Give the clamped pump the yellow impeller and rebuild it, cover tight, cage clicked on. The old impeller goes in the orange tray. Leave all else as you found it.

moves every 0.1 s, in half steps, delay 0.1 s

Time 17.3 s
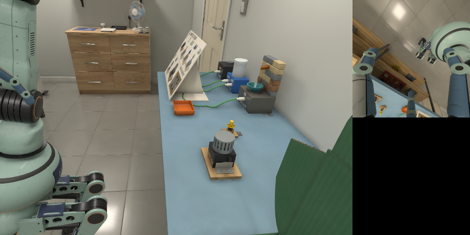C530 R406553339500600500467500594142t500418647i571541647m429541647e387495425

hold
B504498500
B516493500
B530487500
B542481500
B548479500
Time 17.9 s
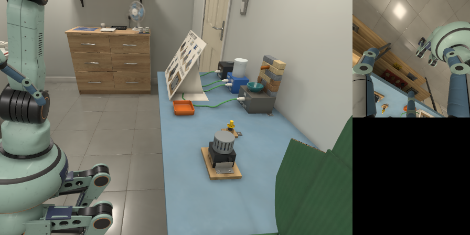C530 R419553338501600500467500594142t500418647i571541647m429541647e400495424

B546480500
B539483500
B527487500
B513494500
hold
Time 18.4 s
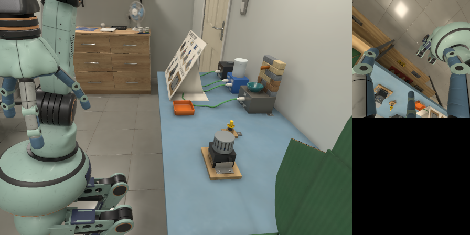C530 R440553336500600500466500594142t500418647i571541647m429541647e420495422

hold
hold
hold
hold
hold
R515502505500488500500t500509500i492495500m508495500
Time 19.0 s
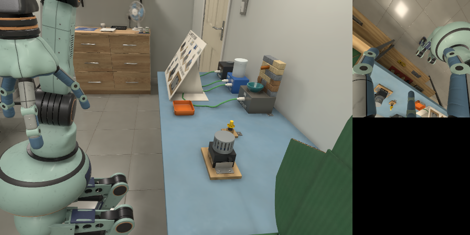C530 R438553337500600500466500594142t500418647i571541647m429541647e420495422

R535502511500474500500t500512500i490494500m510494500
R557504518500464500500t500511500i491495500m509495500
R577506524500458500500t500508499i491495499m509495499
R590508529500456500500t500506500i491495500m509495500
R595510529500454500500t500505500i491495500m509495500
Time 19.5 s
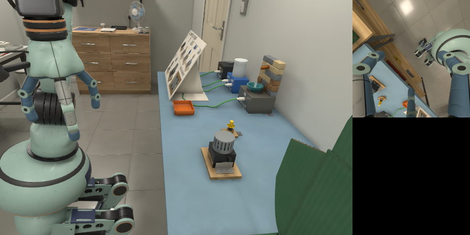C530 R453554341500600500440500580116t500433647i557533647m443533647e418494421

R599512530501452499500t500506500i490494500m510494500
R599516530503454497500t500507500i490494500m510494500
R597516530500458497500t500508500i490494500m510494500
R598518529500458497500t500508500i496498500m504498500
R595520529501460499500t500508500i496498500m504498500
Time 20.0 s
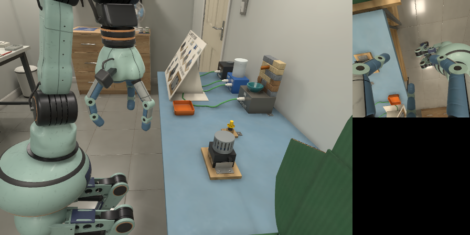C530 R480558350499600499412500548087t500444647i542524647m458524647e422494413

R595522529501462499500t500508500
R597524530503462497500t500500499i495497499m505497499
R597524530503464497500t500512498i480488495m520488495
R597528527500466497500t500505499i494497499m506497499
R594530527500468497500t500502501i505503501m495503501
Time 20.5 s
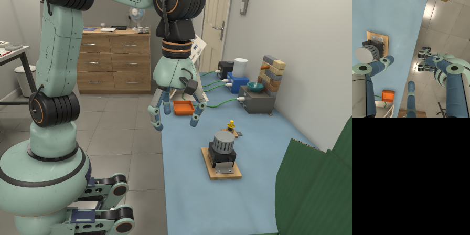C530 R507564358499600500401499513060t500456646i530517645m470517645e435498405

R594530527501470499500t500497501
R594530527501470499500
R584528526500472497500
R571524521500476497500
R549516514501484499500
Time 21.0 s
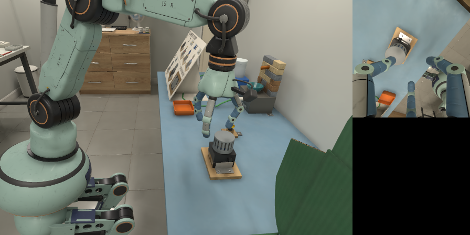C530 R531572366500600499401499485074t500454646i539522647m461522647e452507400

R532512508501488499500
R517506503
hold
R500500500
hold
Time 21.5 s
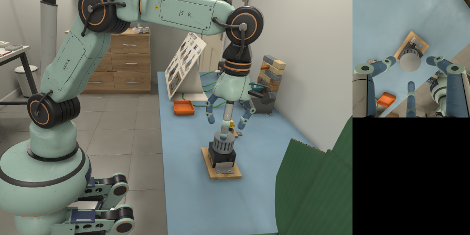C530 R537574367500600500402500478075t500454646i539522647m461522647e455510399

hold
hold
R503512500t500505500i496498500m504498500
R506526500
R504538502t500505500i496497500m504497500
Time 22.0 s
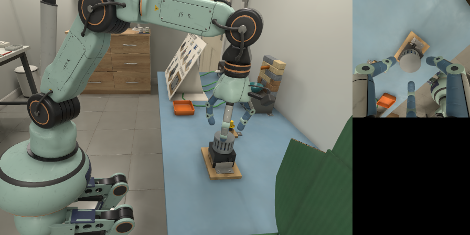C530 R538577368500600500402500478069t500458647i537521647m463521647e456510399

R503546500t500505500i496497500m504497500
R500540500t500505500i496497500m504497500
R500526500t500505500i496498500m504498500
R500512500t500505500i495498500m505498500
Rt500505500i495498500m505498500
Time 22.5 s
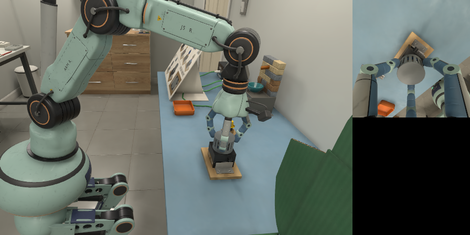C530 R538585368500600500402500478055t500465647i531518647m469518647e457511399

Rt500499500i496498500m504498500
Rt500506498i493496498m507496498
Rt500520493i477487490m523486490
Rt500532486i464479478m536479478
Rt500535483i460477473m540477473
hold
Rt500533484i461478474
hold
Rm539476474
R500498500
R500492500
R500484500
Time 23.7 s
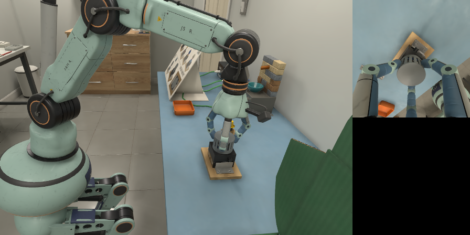C530 R538585368500600500402500478049t500468646i528516646m472517646e457511399

R500472500
R500466500
R499454499
R496448496
R485460481
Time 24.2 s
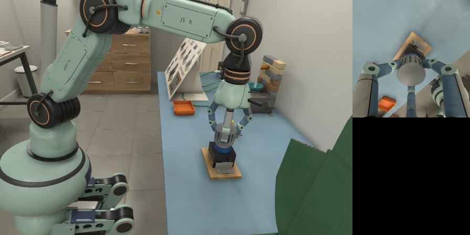C530 R538576367500600500402500478048t500468646i527516646m472516646e456510398

R472482464
R458510446
R451532436
R450546435
R453556438
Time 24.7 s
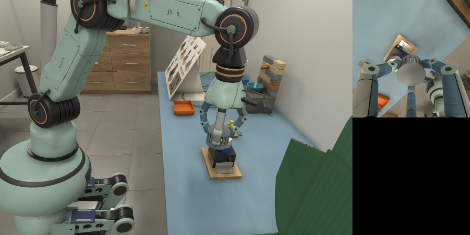C530 R528577354500600500402501478048t500468646i527516646m472516646e451507395

R457564445
R462570451
R473568465
R482564478
R490548490
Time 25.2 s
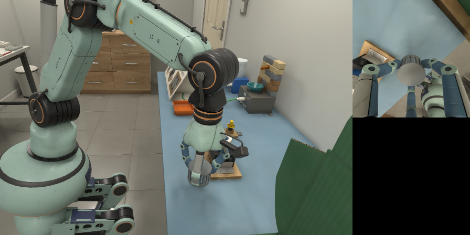C530 R518595341500600500402500478048t500468646i527516646m472516646e451508391

R497532497
R500516500
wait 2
R500500500t500517494i479487491m522487491
Rt500501500i499500500m501500500
R500498500t500498500i502501500m498501500
R500494500t500496500i503502500m497502500
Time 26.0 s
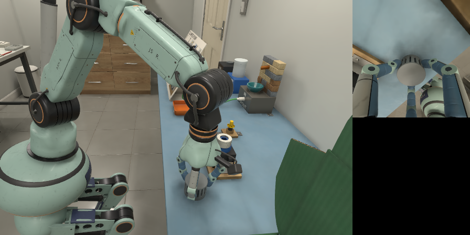C530 R517600341500600500402500478051t500467646i529517646m471517646e452508391

R500482500t500493500i506503500m495503500
R501464501t500493500i506503500m495503500
R503438503t500496500i504502500m496502500
R505416509
R519412526500502500500
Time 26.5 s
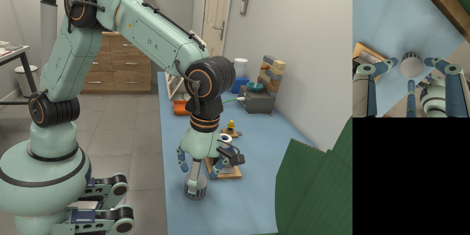C530 R518590341500600500402500478066t500459646i535520646m465521646e449506393

R535420544
R549442561
R557464573
R560488578
R557510576500502500500
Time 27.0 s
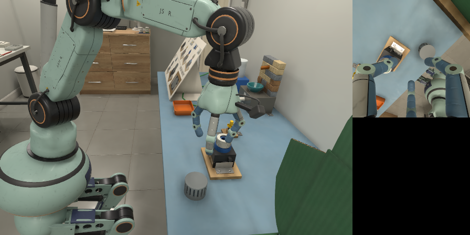C530 R530573356500600500402500479066t500459646i535520646m465521646e452508397

R545534557
R528548536
R514546517
R504534504
R500518500
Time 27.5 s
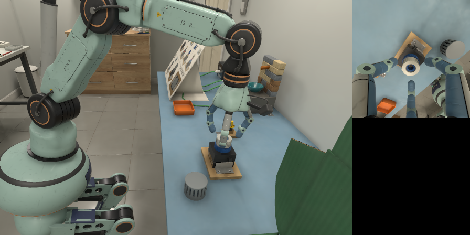C530 R538583368500600499402500480066t500459646i535520646m464521646e457511399

R499506499
hold
hold
Rt500505500i495497500m505497500
Rt500511500i490494500m510494500
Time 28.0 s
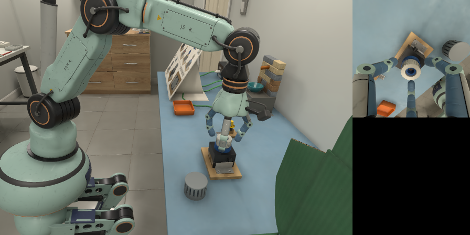C530 R538584368500600500402500480064t500460646i534520646m465520646e457511399

Rt500511500i490494500m510494500
Rt500511500i490494500m510494500
Rt500505500i497498500m504498500
Rt500503499i495497498m506497498
Rt500508497i488493495m512493495
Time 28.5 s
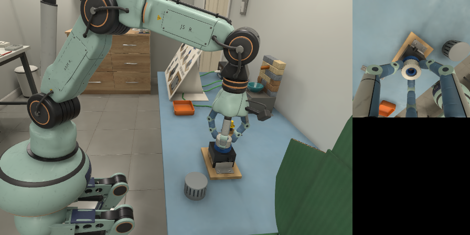C530 R538584368500600500402500480038t500473646i523514646m477514646e457511399

Rt500514494i481489491m518489491
R500498500i483490492m517490492
R500484500t500513495
R500468500
R497450500
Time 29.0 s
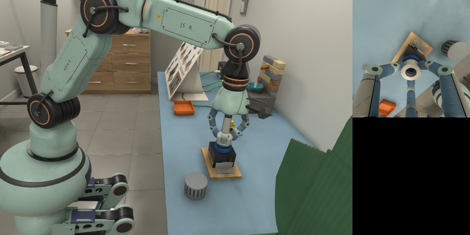C530 R538581368500600500402500480035t500474645i521512645m478512645e456510399

R492438500
R475450499
R458476496
R439510494
R431540493501500501500
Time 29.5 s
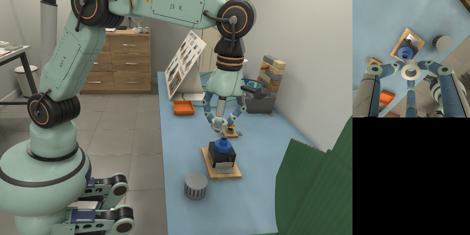C530 R529573367501600500402500480035t500474645i521512645m478512645e448505401

R431558493
R435570495
R442576497
R452578496
R465574497
